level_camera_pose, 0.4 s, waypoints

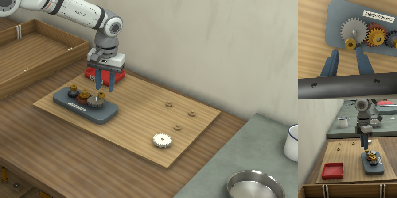R -69 850 1371, -1 100 0, -97 0 26, 32. Base. Camera 948, 5 54 84, 100 -9 0
R483713593499600500403500526032 B500500500

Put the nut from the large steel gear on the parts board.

R480712590500600500420500560032
